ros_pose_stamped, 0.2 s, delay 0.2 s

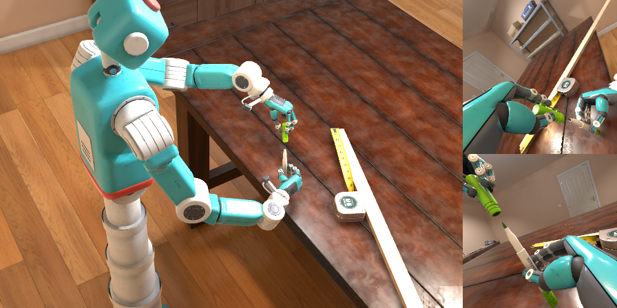R 404 -167 69, 38 91 -13, 91 -35 21, 8, tips 10 17 83, 13 36 82, 3 34 83, -8 33 81, -18 31 73. L 403 -140 184, 2 -35 -94, -64 72 -28, 7, tips 10 -21 82, 16 -37 84, 5 -40 83, -6 -27 40, -14 -26 37. Camera -323 -1016 1199, 39 60 -70, 85 -53 2
right_pose: {position: {x: 0.4037, y: -0.1671, z: 0.0686}, orientation: {x: -0.578, y: -0.483, z: -0.584, w: 0.303}}
right_gripper: {position: 0.0082}
right_thumb: {thumb_x: 0.0102, thumb_y: 0.0172, thumb_z: 0.0825}
right_index: {index_x: 0.0133, index_y: 0.0363, index_z: 0.0824}
right_middle: {middle_x: 0.0032, middle_y: 0.0343, middle_z: 0.0832}
right_ring: {ring_x: -0.0083, ring_y: 0.0327, ring_z: 0.0806}
right_little: {little_x: -0.0182, little_y: 0.0312, little_z: 0.0725}
left_pose: {position: {x: 0.4035, y: -0.1401, z: 0.1840}, orientation: {x: 0.337, y: -0.925, z: 0.170, w: 0.050}}
left_gripper: {position: 0.0074}
left_thumb: {thumb_x: 0.0100, thumb_y: -0.0211, thumb_z: 0.0824}
left_index: {index_x: 0.0163, index_y: -0.0371, index_z: 0.0836}
left_middle: {middle_x: 0.0046, middle_y: -0.0396, middle_z: 0.0825}
left_ring: {ring_x: -0.0063, ring_y: -0.0273, ring_z: 0.0400}
left_little: {little_x: -0.0136, little_y: -0.0259, little_z: 0.0367}

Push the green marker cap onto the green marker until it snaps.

right_pose: {position: {x: 0.4024, y: -0.1666, z: 0.0677}, orientation: {x: -0.578, y: -0.483, z: -0.584, w: 0.303}}
right_gripper: {position: 0.0000}
right_thumb: {thumb_x: 0.0085, thumb_y: 0.0258, thumb_z: 0.0805}
right_index: {index_x: 0.0132, index_y: 0.0338, index_z: 0.0814}
right_middle: {middle_x: 0.0026, middle_y: 0.0310, middle_z: 0.0822}
right_ring: {ring_x: -0.0086, ring_y: 0.0315, ring_z: 0.0803}
left_pose: {position: {x: 0.4029, y: -0.1398, z: 0.1830}, orientation: {x: 0.337, y: -0.925, z: 0.170, w: 0.051}}
left_gripper: {position: 0.0000}
left_thumb: {thumb_x: 0.0111, thumb_y: -0.0288, thumb_z: 0.0802}
left_index: {index_x: 0.0153, index_y: -0.0332, index_z: 0.0825}
left_middle: {middle_x: 0.0043, middle_y: -0.0354, middle_z: 0.0808}
left_ring: {ring_x: -0.0063, ring_y: -0.0274, ring_z: 0.0398}
left_little: {little_x: -0.0134, little_y: -0.0259, little_z: 0.0367}
